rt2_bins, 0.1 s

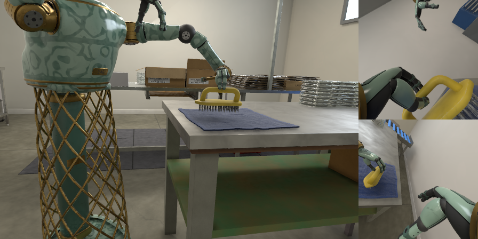R 328 26 1081, 0 0 -100, 100 0 0, 81, tips 13 -10 103, 18 89 104, 3 90 105. L 467 241 909, 33 -61 -72, -33 64 -69, 17, tips 13 -20 104, 17 -50 105, 3 -50 105. Camera 785 -483 969, -54 81 -22, 82 56 4

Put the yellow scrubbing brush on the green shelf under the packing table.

0 128 128 128 128 128 128 0 128 128 128 128 128 128 128 128 128 122 123 131 129 127 119 248 128 128 128 128 128 128 128 128 128
